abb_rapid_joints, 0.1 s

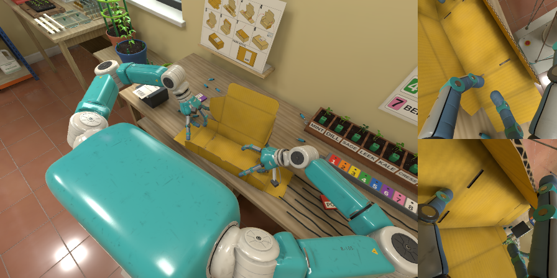R joints 64 69 -61 121 108 -48 -36, 402 -128 59, -1 70 -72, 0 72 70, 104, tips 0 -65 123, 85 0 117, 0 53 123, -102 0 102. L joints 70 60 -49 126 -86 72 -86, 387 108 117, 7 -50 -86, -97 -23 6, 126, tips 0 99 105, 15 0 123, 0 -94 111, -15 0 123. Torso joints 313. Base. Camera -51 -229 733, 51 34 -79, 59 -81 3
T_ROB_R: MoveAbsJ [64.1,69.4,-61.4,120.5,107.9,-48.2,-36.2], vmax, fine, tool0;
T_ROB_R: g_MoveTo 104.4;
T_ROB_R: Set_thumb [0.0,-65.3,123.0];
T_ROB_R: Set_index [85.5,0.0,117.1];
T_ROB_R: Set_middle [0.0,52.6,123.2];
T_ROB_R: Set_ring [-102.2,0.0,102.4];
T_ROB_L: MoveAbsJ [70.5,60.2,-48.8,126.5,-85.7,72.3,-86.5], vmax, fine, tool0;
T_ROB_L: g_MoveTo 126.1;
T_ROB_L: Set_thumb [0.0,99.3,105.1];
T_ROB_L: Set_index [15.0,0.0,123.1];
T_ROB_L: Set_middle [0.0,-93.6,110.9];
T_ROB_L: Set_ring [-15.1,0.0,122.9];
Set_torso [312.9];
Set_base [0.0,0.0,0.0];

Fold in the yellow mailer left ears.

T_ROB_R: MoveAbsJ [63.1,68.9,-61.6,120.2,107.6,-47.6,-37.9], vmax, fine, tool0;
T_ROB_R: g_MoveTo 120.2;
T_ROB_R: Set_thumb [0.0,-80.9,117.2];
T_ROB_R: Set_index [77.4,0.0,121.5];
T_ROB_R: Set_middle [0.0,52.9,123.4];
T_ROB_R: Set_ring [-99.6,0.0,105.1];
T_ROB_L: MoveAbsJ [63.1,65.3,-44.6,123.6,-79.5,69.3,-106.3], vmax, fine, tool0;
T_ROB_L: Set_thumb [0.0,101.9,102.4];
T_ROB_L: Set_index [15.8,0.0,123.4];
T_ROB_L: Set_middle [0.0,-99.6,104.9];
T_ROB_L: Set_ring [-15.7,0.0,123.1];
Set_base [-0.1,0.0,0.0];
